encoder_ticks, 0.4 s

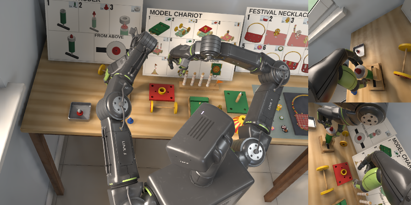R joints 116 53 -79 111 -90 88 -134, 448 -185 201, 0 1 -100, 97 26 0, 17, tips 15 25 124, 15 69 125, 6 44 74, -9 40 66, -21 39 59. L joints 114 -11 -108 44 94 -116 125, 548 17 126, -1 -1 -100, -16 -99 1, 41, tips 15 -19 124, 24 -75 125, 6 -75 125, -10 -40 66, -21 -39 60. Torso joints 221. Base. Camera -202 369 1132, 48 -35 -81, -49 -87 9
3368,2651,1154,3313,1029,3045,520,17,15,25,124,15,69,125,6,44,74,-9,40,66,-21,39,59,3350,1921,814,2546,3122,731,3473,41,15,-19,124,24,-75,125,6,-75,125,-10,-40,66,-21,-39,60,221,0,0,2048

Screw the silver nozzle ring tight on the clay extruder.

3368,2651,1154,3313,1029,3045,520,17,15,24,124,15,69,125,6,43,74,-10,40,66,-21,39,59,3363,1956,825,2626,3102,769,3432,35,15,-20,124,24,-73,125,6,-72,125,-10,-40,65,-21,-39,59,221,0,0,2048
